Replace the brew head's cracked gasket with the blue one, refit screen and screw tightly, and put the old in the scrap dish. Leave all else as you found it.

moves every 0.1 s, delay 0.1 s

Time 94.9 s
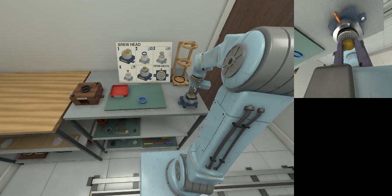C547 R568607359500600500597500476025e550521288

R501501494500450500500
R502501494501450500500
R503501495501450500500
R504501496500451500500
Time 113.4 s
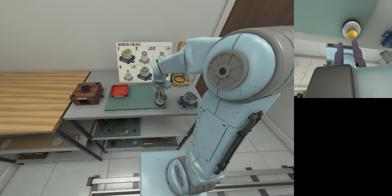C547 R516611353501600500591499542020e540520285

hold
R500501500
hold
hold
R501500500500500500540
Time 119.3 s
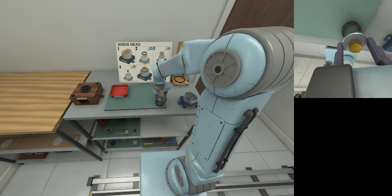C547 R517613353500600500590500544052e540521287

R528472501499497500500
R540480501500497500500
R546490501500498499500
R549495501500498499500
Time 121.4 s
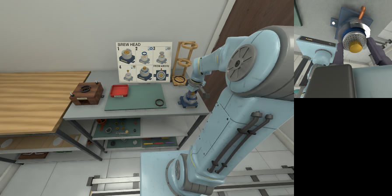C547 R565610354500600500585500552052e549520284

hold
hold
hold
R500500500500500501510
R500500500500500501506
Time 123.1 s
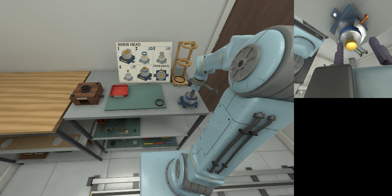C547 R569608354501600500546500589058e550520283

R507500498501452500500
R508500500501453500500
R507499502500455500500
R505500504500458500500
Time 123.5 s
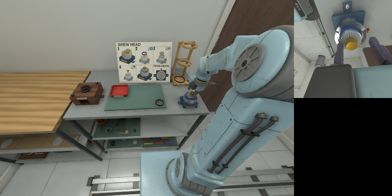C547 R572608353501600500478500598058e551520283

R503500505500465500500
R501500504500480500500
hold
hold
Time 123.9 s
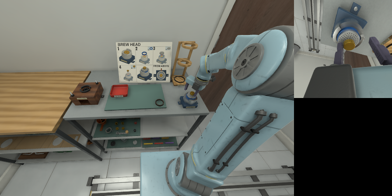C547 R573608355501600500441500581058e553520284

hold
R500500500500500500460
R500500500500500500460
R500500500500500500460
R500500500500500500460
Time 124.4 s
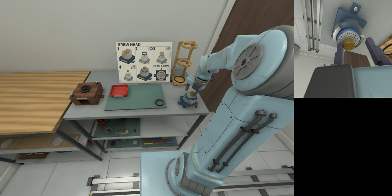C547 R573608355500600500440500580045e553520285

R500500500500500500468
hold
hold
hold
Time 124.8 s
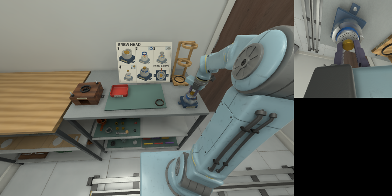C547 R573608355500600500440500580024e553520284

R501500499500503500500
R499500499500516500500
R498500499499530500500
R497500499499540501500
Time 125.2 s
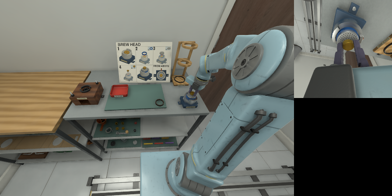C547 R572608355500600500448500585024e552520285

R496500499500546500500
R496500500500549500500
R496500501500549500500
R496500502499548500500
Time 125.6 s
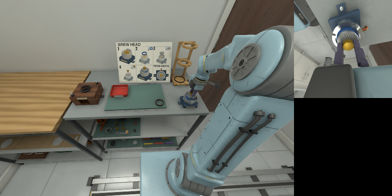C547 R570608355500600500511500599024e551520284

R496500502499549500500
R497501503499549500500
R497501504499549500500
R498501504499549500500
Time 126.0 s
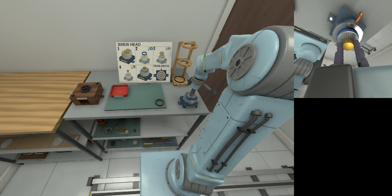C547 R568608356500600500574500567024e550520285

R499501505499551501500
R500501505499551501500
R501501505499551501500
R501501505499551501500
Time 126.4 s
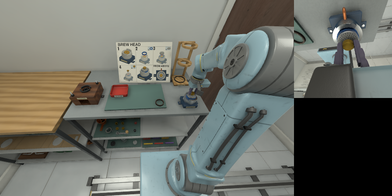C547 R568608358500600500600500499024e549521287

R502501504500552501500
R503501504500552501500
R504501503500553501500
R505501503500554501500
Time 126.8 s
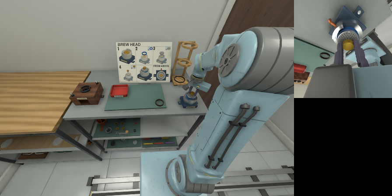C547 R569608360501600500571500430024e548521289

R505501502500554501500
R505501501500553501500
R506501500500554501500
R505501499500553501500
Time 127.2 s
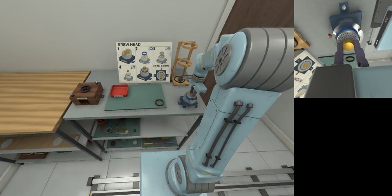C547 R571608361500600500499500400024e547522291

R505501498500554500500
R504501497500554500500
R504501496500554501500
R503501496499552501500
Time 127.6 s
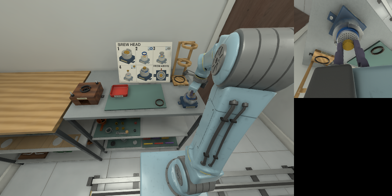C547 R573608360500600500427501431024e546522291

R502501495499552501500
R501501496500547500500
R500501496500540500500
R500501498500526500500
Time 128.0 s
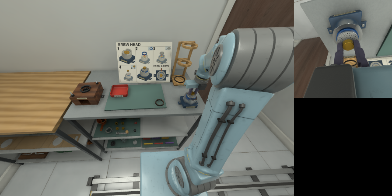C547 R574608358500600500400500500024e544522290

R500501499500511500500
hold
hold
R502501502500484500510
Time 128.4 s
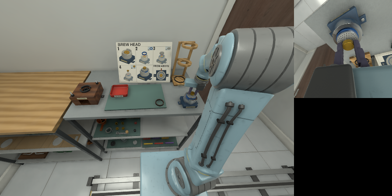C547 R574608357500600500403500523024e544521290

R504501504500467500508
R503501506500456500500
R499500507500451500500
R497500506500449500500
